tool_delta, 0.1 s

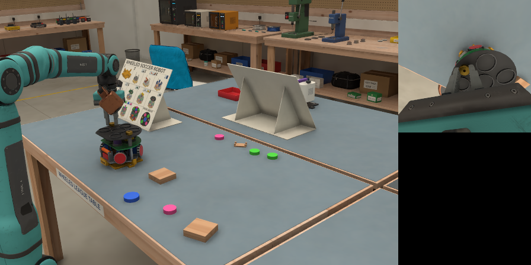R -358 528 1604, 0 100 0, 100 0 -7, 21. Base. Camera 670, -1 34 94, 100 4 0

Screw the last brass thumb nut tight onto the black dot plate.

R501501500500500500479 B500500500
